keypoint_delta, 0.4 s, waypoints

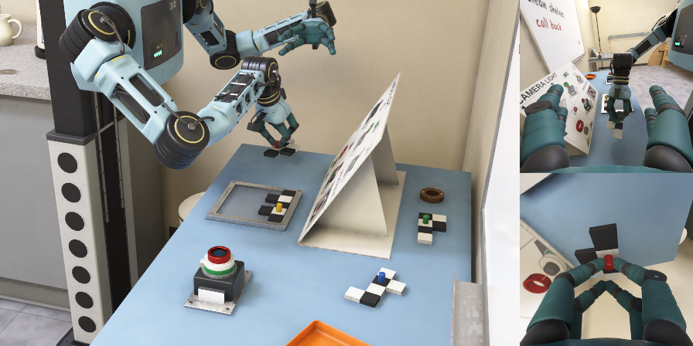R 64 675 1565, 26 90 35, -80 0 60, 6, tips 19 -8 130, 19 15 131, -19 4 131, -19 -6 130. L 127 474 1702, -25 11 -96, -96 11 26, 112, tips 19 66 131, 19 -66 131, -19 -66 131, -19 66 131. Base. Camera 1568, 1 44 90, 100 -1 0

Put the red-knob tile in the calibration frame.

R464497477520500449549500455t500517491i500473485m500474483r500525484 L500500500500500500500500500
